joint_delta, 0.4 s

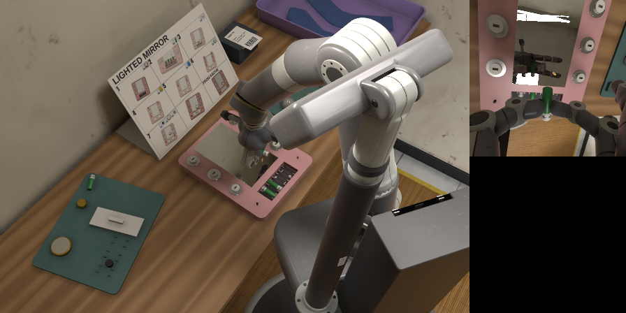R joints -47 10 -22 138 -28 35 82, 413 106 136, 15 -18 -97, 63 -74 23, 6, tips 0 -17 158, 30 100 174, 0 12 160, -30 101 174. Torso joints 734. Base. Camera -357 430 1270, 55 -18 -81, -31 -95 0

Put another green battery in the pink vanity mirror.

R544556448574484349582494t500503498i500500499m500495498r500500500
